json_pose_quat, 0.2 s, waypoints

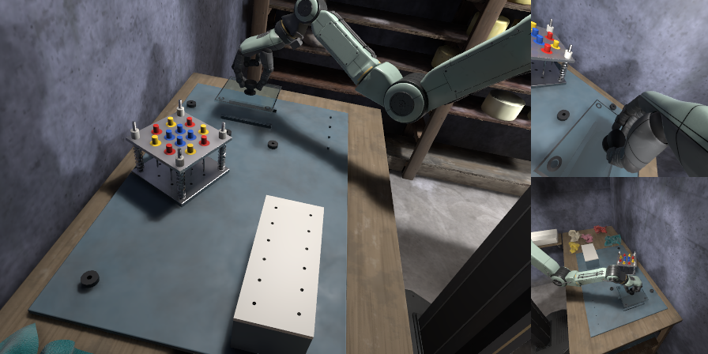R 704 -300 1008, 6 0 -100, 100 -3 6, 29, tips 20 28 149, 31 76 150, 8 75 150, -13 49 71. Base. Camera 547 664 1493, 5 -75 -66, -98 -17 12
{"arm": {"position": [0.704, -0.300, 1.008], "rotation": [0.021, 0.716, 0.697, 0.019], "gripper": 0.029, "thumb": [0.020, 0.028, 0.149], "index": [0.031, 0.076, 0.150], "middle": [0.008, 0.075, 0.150], "ring": [-0.013, 0.049, 0.071]}, "base": [0.000, 0.000, 0.000]}

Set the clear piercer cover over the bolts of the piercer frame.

{"arm": {"position": [0.720, -0.273, 1.050], "rotation": [0.006, 0.725, 0.688, 0.008], "gripper": 0.014, "thumb": [0.021, 0.047, 0.144], "index": [0.030, 0.068, 0.147], "middle": [0.008, 0.065, 0.146], "ring": [-0.013, 0.050, 0.069]}}
